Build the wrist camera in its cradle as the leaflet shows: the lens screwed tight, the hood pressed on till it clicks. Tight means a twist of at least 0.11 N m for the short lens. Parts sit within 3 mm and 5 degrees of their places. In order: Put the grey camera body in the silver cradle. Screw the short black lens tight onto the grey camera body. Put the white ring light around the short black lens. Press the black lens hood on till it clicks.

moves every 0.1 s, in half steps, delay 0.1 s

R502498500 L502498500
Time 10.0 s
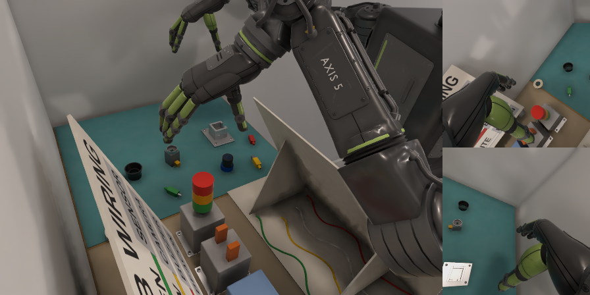C540 R491582456500600500401500487096t515488623i521606624m504606625r487607622l472604602e549574514 L499573355500600500599500511096t515512623i521394624m504394625r487393622l472396602e558564301

R502492500 L502492500
R502478498e498482498 L502478498e500482500
R504466498e500466498 L504466498e500468500
R504462498e500462500 L504462498e502464498
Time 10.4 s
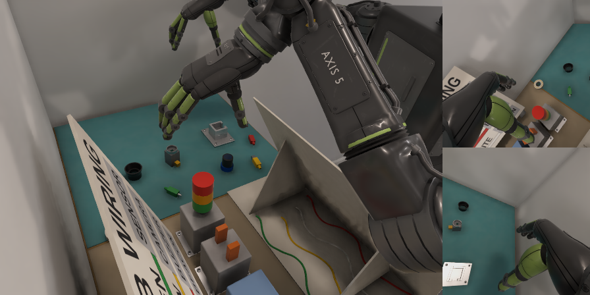C540 R491578456500600500401500487096t515488623i521606624m504606625r487607622l472604602e549570514 L499569355500600500599500511096t515512623i521394624m504394625r487393622l472396602e558560301

R502474500e500474500 L504476500e500476500
R502488500 L502488500
hold
hold
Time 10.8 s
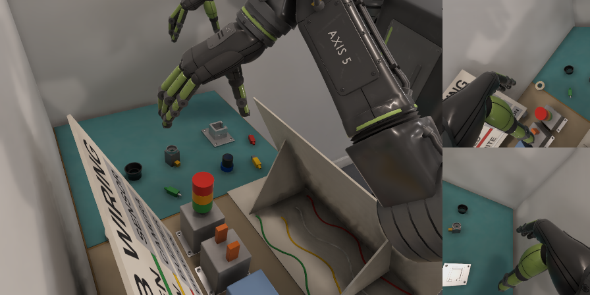C540 R491575456500600500401500487096t515488623i521606624m504606625r487607622l472604602e549567514 L499566355501600500599500511096t515512623i521394624m504394625r487393622l472396602e558557301

hold
hold
B500501506
B500504519
B499507535
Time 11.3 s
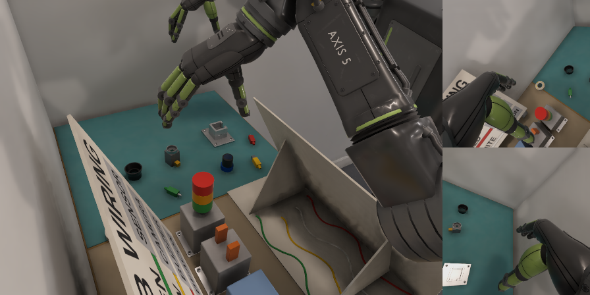C540 R490575454500600500401500486096t515488623i521606624m504606625r487607622l472604602e547567512 L500566353500600499599500513096t515512623i521394624m504394625r487393622l472396602e561557299

B498510550
B498512561
B498514568
L504498498 B498514569
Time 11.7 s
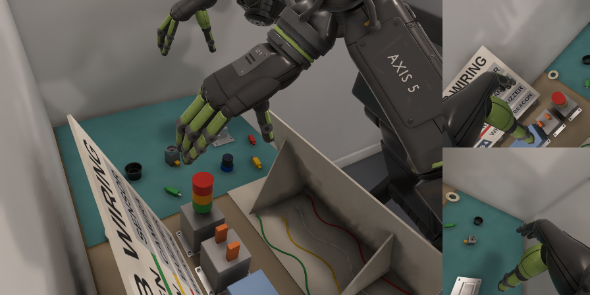C540 R486575423500600500405500468096t515488623i521606624m504606625r487607622l472604602e531567492 L514566326501600500595500531096t515512623i521394624m504394625r487393622l472396602e582557285

B498513565
B498512557
B498510546
B499506530
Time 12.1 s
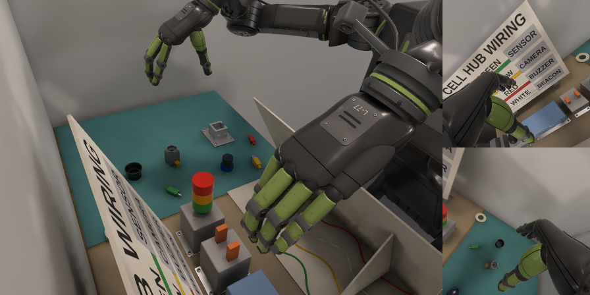C540 R487575394500600500412500452096t515488623i521606624m504606625r487607622l472604602e520567470 L531566303500600500588500547096t515512623i521394624m504394625r487393622l472396602e605557275

B500502514
hold
hold
hold
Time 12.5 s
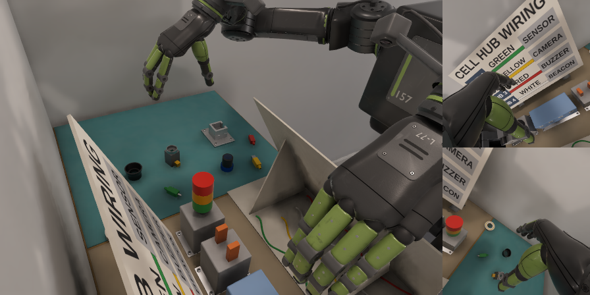C540 R487575390500600500413500450096t515488623i521606624m504606625r487607622l472604602e518567467 L534566300500600500587500549096t515512623i521394624m504394625r487393622l472396602e608557274

hold
hold
hold
hold
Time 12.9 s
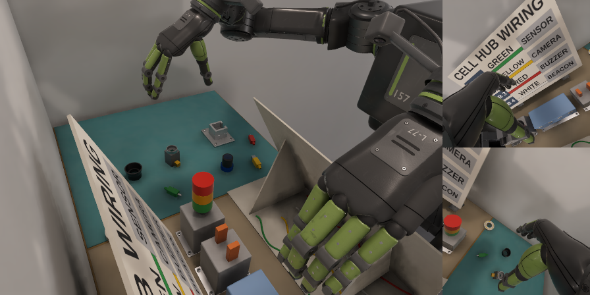C540 R487575391500600500413500450096t515488623i521606624m504606625r487607622l472604602e518567467 L534566300501600500587500549096t515512623i521394624m504394625r487393622l472396602e608557274

hold
E499500
E484500
E457499
